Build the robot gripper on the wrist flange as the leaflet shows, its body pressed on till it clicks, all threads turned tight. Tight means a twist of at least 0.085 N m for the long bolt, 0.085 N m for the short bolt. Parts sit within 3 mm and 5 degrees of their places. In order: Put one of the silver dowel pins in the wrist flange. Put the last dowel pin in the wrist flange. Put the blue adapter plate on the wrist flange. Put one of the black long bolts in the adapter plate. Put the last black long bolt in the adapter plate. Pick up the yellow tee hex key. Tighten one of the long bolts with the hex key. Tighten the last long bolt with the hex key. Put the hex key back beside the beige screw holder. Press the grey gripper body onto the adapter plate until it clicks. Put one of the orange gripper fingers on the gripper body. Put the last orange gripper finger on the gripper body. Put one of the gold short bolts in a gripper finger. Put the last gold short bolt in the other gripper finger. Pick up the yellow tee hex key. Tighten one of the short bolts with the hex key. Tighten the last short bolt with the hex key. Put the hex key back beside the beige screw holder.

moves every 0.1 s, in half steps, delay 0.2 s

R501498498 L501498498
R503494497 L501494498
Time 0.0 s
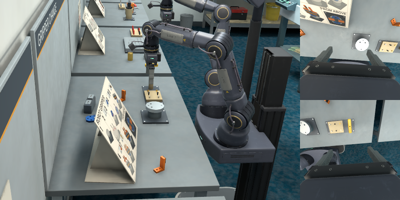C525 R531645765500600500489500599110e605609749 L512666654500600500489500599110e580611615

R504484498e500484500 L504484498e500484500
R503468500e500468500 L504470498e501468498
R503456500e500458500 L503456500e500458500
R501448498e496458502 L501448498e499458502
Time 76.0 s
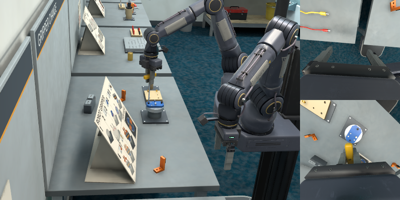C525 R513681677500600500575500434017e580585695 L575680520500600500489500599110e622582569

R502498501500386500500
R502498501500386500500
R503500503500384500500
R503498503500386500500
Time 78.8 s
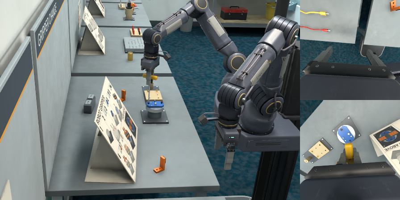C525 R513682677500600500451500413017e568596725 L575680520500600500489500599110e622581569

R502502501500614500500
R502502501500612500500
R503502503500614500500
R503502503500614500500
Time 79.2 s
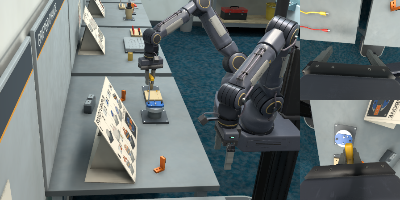C525 R513682677500600500403500475017e571593721 L575680520500600500489500599110e622581569

R503502500500612500500
R503502500500610500500
R502502501500614500500
R503502503500612500500
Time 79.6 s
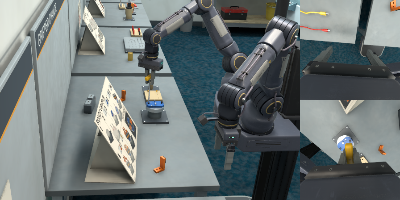C525 R513682677500600500416500554017e573590716 L575680520500600500489500599110e622582569

R503502503500610500500
R503502503500612500500
R503504503500612500500
R502504501500610500500
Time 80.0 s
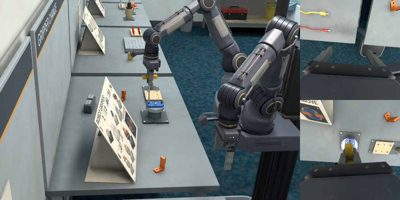C525 R513682677500600500482500598017e574588711 L575680520500600500489500599110e622582569

R502504501500614500500
R503504503499612502500
R503504503499614502500
R502504501500606500500
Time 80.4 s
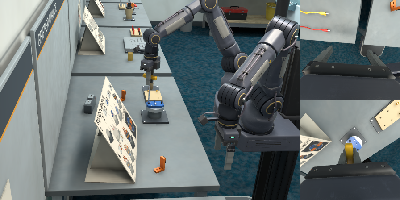C525 R513682677500600500559500580017e576587706 L575680520500600500489500599110e622581569

R502504501500584500500
R502504501500564500500
R503504503499550502500
R503504503499548502500
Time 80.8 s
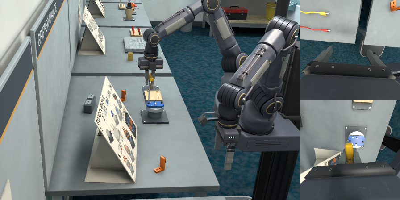C525 R513682677500600500598500519017e578586700 L575680520500600500489500599110e622581569

R502504501500550500500e501500493
R502504501500548500500
R502502501500536500500
R502498501500492500500
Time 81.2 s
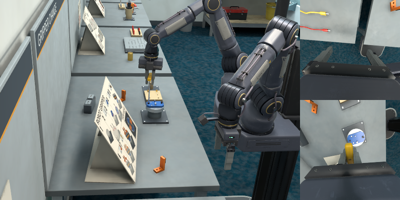C525 R513682677500600500599500484017e578585698 L575680520500600500489500599110e622582569

hold
hold
hold
hold
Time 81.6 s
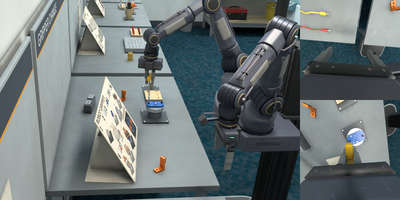C525 R513682677500600501598500480017e578585698 L575680520500600500489500599110e622582569

R503478503500498500500
R503460503500492500500
R506458502499464502500
R510466503500432500500
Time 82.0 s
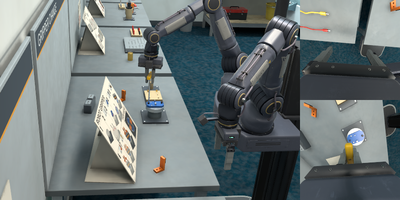C525 R513679677500600501598500481017e579585699 L575680520500600500489500599110e622582569

R513480503500412500500
R513492503500406500500
R515498504500402500500
R515498504501400498500
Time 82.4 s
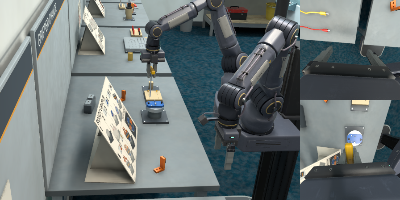C525 R515673677500600500595500532017e582583703 L575680520500600500489500599110e622581569

R514500502501400498500
R514500502498400499500
R513498503498402499500
R513498503500404500500
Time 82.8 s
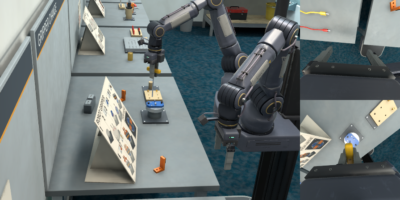C525 R518673677500600501547499588017e582583709 L575680520500600500489500599110e622582569

R513500503500400500500
R513498503500400500500
R514498502500402500500
R516498503500400500500
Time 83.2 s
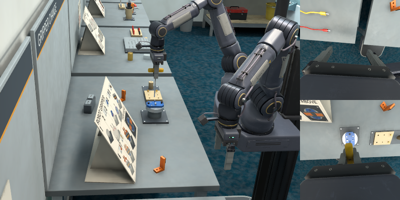C525 R520673677500600500476500597017e582584713 L575680520500600500489500599110e622582569

R515500504500402500500
R513498503500400500500
R514498502500402500500
R514500502500400500500
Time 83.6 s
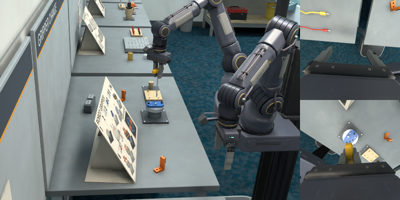C525 R523673678500600500417500556017e583584718 L575680520500600500489500599110e622582569

R513500503500402500500
R513498503500400500500
R515498504500402500500
R516498503500402500500
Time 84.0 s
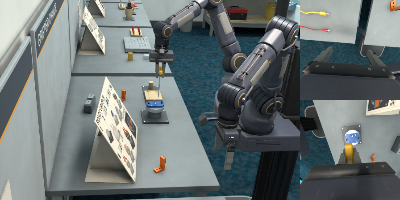C525 R525673678500600500400500493017e583585721 L575680520500600500489500599110e622582569

R513498503500402500500
R513500503500402500500
R513508503500408500500
R512516502500420500500
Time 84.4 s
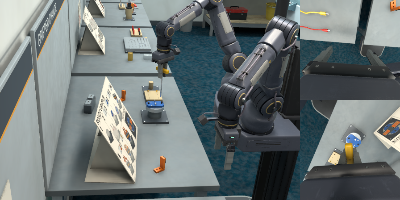C525 R528673678500600500438500422017e584586725 L575680520500600500489500599110e622582569

R509524502500448500500
R504528501499478502500
R503520500499494502500
hold
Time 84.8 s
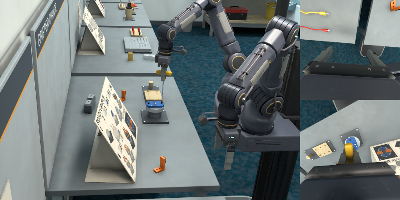C525 R530677679500600500482500402017e583587727 L575680520500600500489500599110e622582569

hold
hold
R502500501
R502502501
R502506501
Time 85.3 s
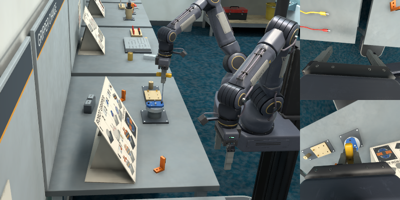C525 R530679679499600500483500401017e582587727 L575680520500600500489500599110e622582569

R502510501
R502508501
hold
hold
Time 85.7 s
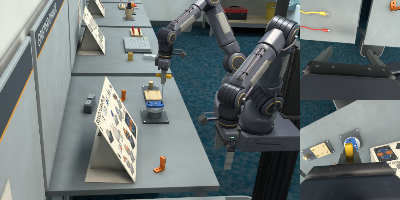C525 R530681678500600500483500401017e582588727 L575680520500600500489500599110e622581569

R502502501500548500500
R502502501500598500500
R503502503500618500500
R503502503500618500500
